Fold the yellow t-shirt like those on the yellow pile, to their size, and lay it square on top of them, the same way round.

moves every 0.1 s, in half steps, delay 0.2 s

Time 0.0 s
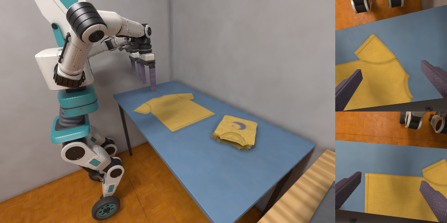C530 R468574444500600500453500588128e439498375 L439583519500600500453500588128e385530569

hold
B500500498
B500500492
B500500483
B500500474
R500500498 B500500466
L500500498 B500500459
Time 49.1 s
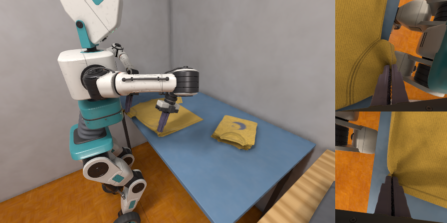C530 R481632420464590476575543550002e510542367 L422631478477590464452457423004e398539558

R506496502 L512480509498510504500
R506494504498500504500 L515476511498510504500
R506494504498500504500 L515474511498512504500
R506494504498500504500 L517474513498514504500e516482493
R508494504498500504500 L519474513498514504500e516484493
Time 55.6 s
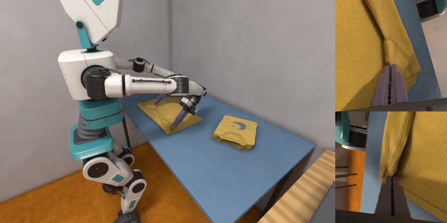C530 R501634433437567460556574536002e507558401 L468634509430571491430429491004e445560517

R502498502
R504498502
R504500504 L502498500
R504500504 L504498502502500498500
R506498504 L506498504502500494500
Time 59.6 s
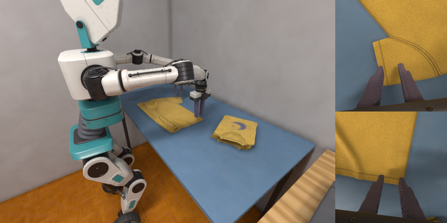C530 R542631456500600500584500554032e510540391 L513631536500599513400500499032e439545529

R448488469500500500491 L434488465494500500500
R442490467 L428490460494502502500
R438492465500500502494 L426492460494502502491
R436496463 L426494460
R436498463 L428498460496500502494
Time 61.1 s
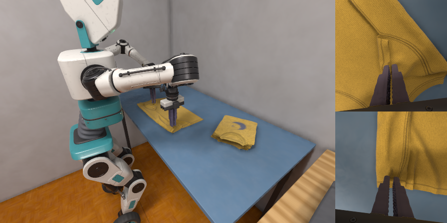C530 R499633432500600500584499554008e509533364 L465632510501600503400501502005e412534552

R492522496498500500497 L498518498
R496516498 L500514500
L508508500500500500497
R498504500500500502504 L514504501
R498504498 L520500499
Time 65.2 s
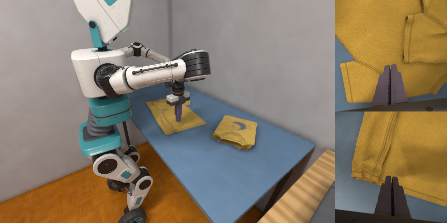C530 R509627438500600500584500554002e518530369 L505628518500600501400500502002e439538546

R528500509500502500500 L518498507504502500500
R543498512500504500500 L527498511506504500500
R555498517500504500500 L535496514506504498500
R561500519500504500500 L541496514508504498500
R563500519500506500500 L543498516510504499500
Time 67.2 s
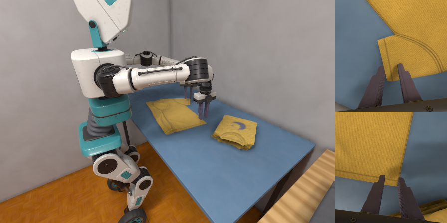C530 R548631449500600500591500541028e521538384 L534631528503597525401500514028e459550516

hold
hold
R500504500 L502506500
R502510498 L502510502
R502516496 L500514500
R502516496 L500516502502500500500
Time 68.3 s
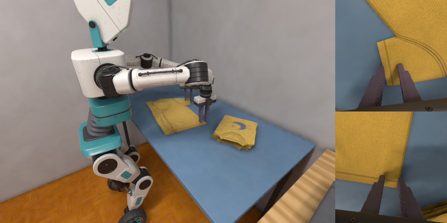C530 R549637448500600501592500540028e521541384 L534637529503596526401500513028e459553514

L500502500
hold
L500500500500498500500
hold
hold
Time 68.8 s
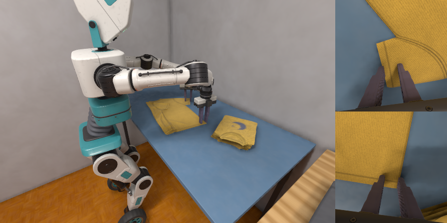C530 R549638448500600501592500540028e521541384 L534637529503596526401500513028e459554513

hold
R500502500 L500504502
R500506500 L500508502
R500508500 L500510502
R500508500 L500512502
R500508500
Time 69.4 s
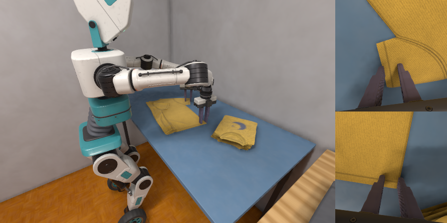C530 R549638448500600501592500540028e521542384 L535638529503596526401500513028e459555512

R500508500 L500510502
R500508500
hold
L498508500
hold
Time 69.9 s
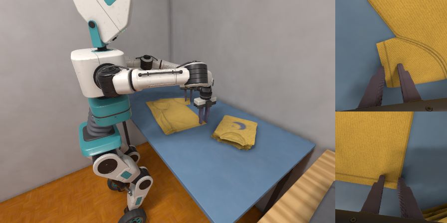C530 R549639448500600501592499540028e521542384 L535638529504596526401500513028e459555512

R500508500
hold
hold
R500508500500500502491 L500510500500500502491
hold
R500508500500500500500
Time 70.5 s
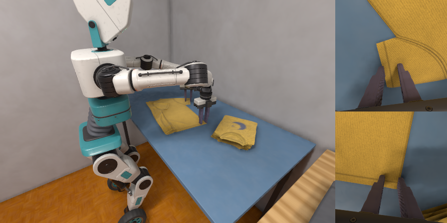C530 R549639448500600500592500540028e521542384 L535638529504596526401500513028e460555512

hold
R502506500500500500491
L498510500500500500491
R502508500500500500495
L498510502500500502496
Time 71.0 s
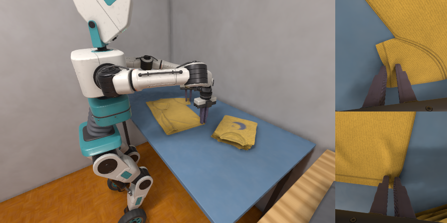C530 R549639448499600500592500540011e521542384 L535638529504596526401500513011e460555512

R500506498500500500497
L498510500500500502497
R502508500
L498512500
hold
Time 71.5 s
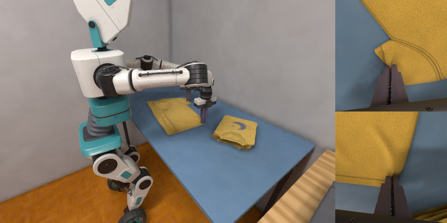C530 R549639448500600500592500540003e521542384 L535638529503596526401500513003e460556511

hold
L498510500
hold
L498512500
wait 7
R500506498500500498500 L496508500498500500500
R498504498 L494502498500498498500
R496500498502500496500 L492496498500496496500
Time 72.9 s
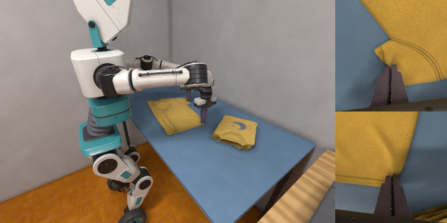C530 R549639448500600500591500540003e521542384 L535638529504596527401500513003e459555512

R494498498502500496500 L488488497500494494500
R494494496502500494500 L486478495498492492500
R494490496502500494500 L484474495498490492500
R494486496504500492500 L482472495500490492500
R492486498504500492500 L482470493501488490500
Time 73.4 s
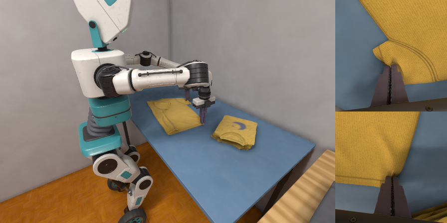C530 R547637447505600502591495541003e521540381 L532634528508596527400507507003e456547524

R490486497504500492500 L480468491501488490500
R490488495502500492500 L478468493501488490500
R490488495502500492500 L476470493501488488500
R490488495504500492500 L476470491501488488500
R490488495505500490500 L476470491499488490500
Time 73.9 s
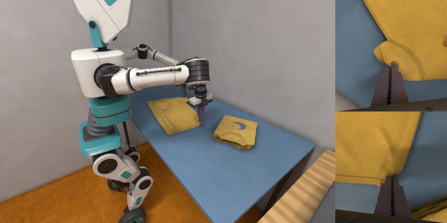C530 R545634446512599506591487540003e520536375 L527626526515595529401516497003e450537533

R488488495505498490500 L476472491499488490500
R488488495504498492500 L476472491501488490500
R488490495502500492500 L474474491501488490500
R488490495502500492500 L474474491501488490500
R488490495504500492500 L472476491501488488500
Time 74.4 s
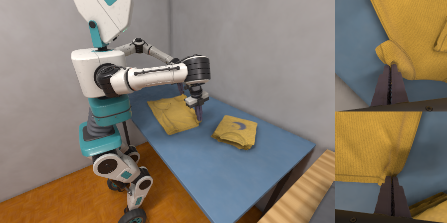C530 R542630445521597510589477540003e519534370 L520617524522592531405528485003e444528538

R488490493505500490500 L471478488501488488500
R486490493505500490500 L469482488501488490500
R486492495502500492500 L469484488501488490500
R486494495502500492500 L467486488501488490500
R486494493505498490500e497492490 L465490488501488490500e486480503
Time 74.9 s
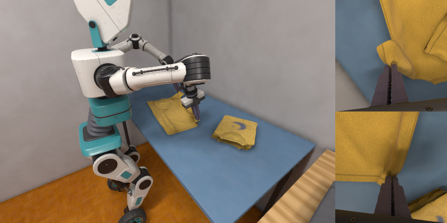C530 R539628444528595513587469539003e518532366 L512612521528590534410537476003e439523542

R484494493505498490500e495492486 L465492486501488490500
R484496493504500492500e497506486 L465496486501488488500
R484500493502500492500e499516484 L465502486501488488500
R484500495504500492500e499518486 L465506488501488490500
R484500493505500490500e499518486 L465510486501488490500
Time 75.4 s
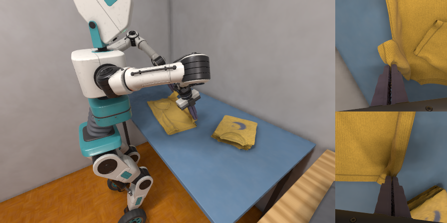C530 R535626442536592517583461538003e517533362 L503610517534586538418547467003e435519543

R484502493505500490500 L467514486503488490500
R486504493505500490500 L467518486503488490500
R486506493502500492500 L469520488501488488500
R484506495502500492500 L470522490501488488500
R484508495504500492500 L472524491501488490500
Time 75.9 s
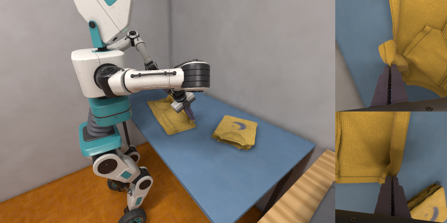C530 R530627440544588520580452537003e517537360 L493613514538582543428555459003e437520542

R486510493505498490500 L473524489501488490500
R488508493505498490500 L473526489501488488500
R486508495504500492500 L474528491501488488500
R488510495504500492500 L476528491501488488500
R488512495502500492500 L478528491501490490500
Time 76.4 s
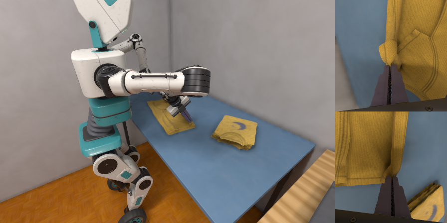C530 R527629439550583524575444535002e517541359 L486620511542577548439563451003e443527539

R490510495502500492500 L480526493501490490500
R490510497502500492500 L480526495501490490500
R490508497504500494500 L484522495500492492500
R492506498504500494500e497530490 L488518493500494494500e515522483
R496506496e497528490 L490514495500494496500e513514485
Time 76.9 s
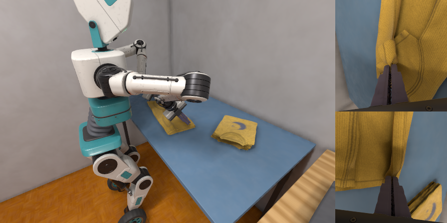C530 R524632438556578526571438534002e517546360 L480627509544573552451569446003e448536535

R498504498500498498500 L494510498500496496500
R500502500500498498500 L498504500500498498500
hold
L500500500
R500500500
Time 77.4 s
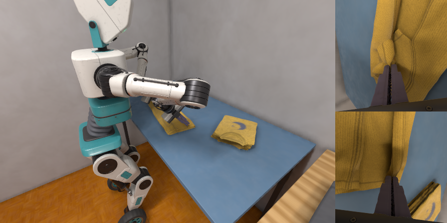C530 R523633437558577528569436533002e517550359 L478630508545571554455570445003e450538533

hold
R498498500500500500516 L500500500500500500515
L498498500
R498498498
R496498498 L496498498
R496498498 L496498498
R496498500 L498498498
